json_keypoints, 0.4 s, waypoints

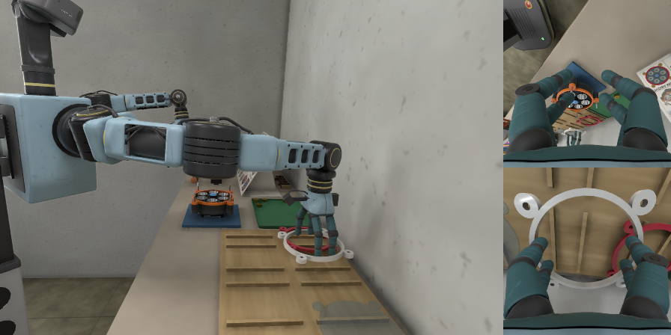R 412 -596 91, 0 -1 -100, 65 76 0, 101, tips 18 -60 132, 19 58 133, -19 57 133, -19 -59 132. L 571 55 212, -2 -25 -97, 99 -10 0, 36, tips 18 26 130, 19 -26 131, -19 -26 131, -19 26 131. Base. Camera -219 -827 422, 80 55 -23, 58 -81 5
{"right": {"points": [412.3, -594.9, 210.7, 373.0, -641.8, 91.0, 451.9, -549.6, 90.4], "thumb": [18.2, -59.6, 132.3], "index": [18.6, 58.0, 132.7], "middle": [-18.6, 57.3, 133.0], "ring": [-18.6, -59.0, 132.2]}, "left": {"points": [573.5, 85.2, 328.6, 598.7, 52.1, 212.6, 543.0, 57.7, 212.4], "thumb": [18.3, 25.9, 130.5], "index": [18.6, -26.3, 130.9], "middle": [-18.6, -26.3, 130.6], "ring": [-18.6, 25.8, 130.5]}, "base": [0.0, 0.0, 0.000]}

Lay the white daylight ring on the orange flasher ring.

{"right": {"points": [439.4, -469.6, 242.6, 420.2, -532.8, 122.7, 457.8, -406.6, 122.5], "thumb": [19.2, -71.1, 127.7], "index": [18.6, 73.5, 126.1], "middle": [-18.6, 75.9, 125.4], "ring": [-18.6, -72.5, 126.8]}, "left": {"points": [574.3, 85.6, 328.1, 599.5, 52.5, 212.1, 544.0, 58.1, 211.9], "thumb": [18.3, 25.1, 130.5], "index": [18.6, -26.0, 131.1], "middle": [-18.6, -26.4, 130.6], "ring": [-18.6, 25.9, 130.5]}}
